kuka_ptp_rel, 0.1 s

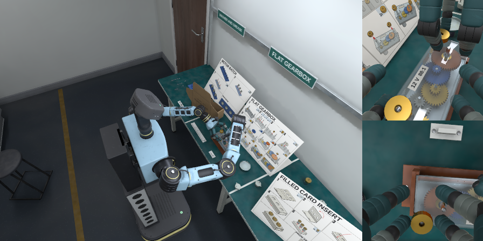R joints 74 14 -70 66 75 -104 -45, 530 -67 99, -13 -1 -99, -8 100 0, 26, tips 19 -21 131, 19 21 131, -19 21 131, -19 -21 131. L joints 28 32 -37 103 68 -52 60, 535 23 88, 38 -76 -53, -90 -45 0, 75, tips 19 45 131, 19 -46 131, -19 -40 132, -19 39 132. Torso joints 661. Base. Camera -24 -658 1259, 24 60 -76, 91 -42 -4

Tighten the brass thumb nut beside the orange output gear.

R: PTP_REL {A1 0.20, A2 0.04, A3 -0.24, A4 0.01, A5 0.24, A6 0.03, A7 -0.56}
L: GRIP(74.9)
